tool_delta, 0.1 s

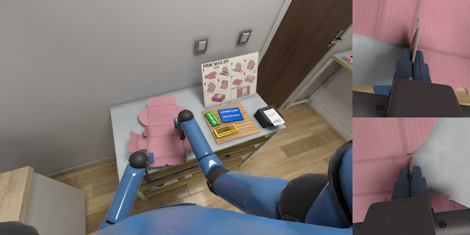R 27 827 508, -8 93 37, 99 2 15, 6. L -160 825 298, -4 93 37, 99 -2 16, 6. Base. Head -8 56. Camera 887, 0 82 57, 100 0 0

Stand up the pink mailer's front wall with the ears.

R498499502501498499494 L515503506502476503494 B500500500
